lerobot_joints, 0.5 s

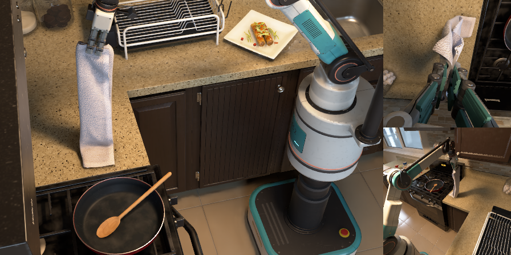R joints 4 39 78 -2 72 9, 846 -72 1350, 31 -6 -95, 22 97 1, 9. Torso joints 182. Camera 892 1272 2446, -17 -65 -74, -97 25 1
{"j1.pos": 4.5, "j2.pos": 38.5, "j3.pos": 78.5, "j4.pos": -2.3, "j5.pos": 71.7, "j6.pos": 8.9, "grip.pos": 7, "t1.pos": 182.3}

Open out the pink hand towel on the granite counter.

{"j1.pos": 11.5, "j2.pos": 43.4, "j3.pos": 88.2, "j4.pos": -0.1, "j5.pos": 77.6, "j6.pos": 1.7, "grip.pos": 4, "t1.pos": 182.3}
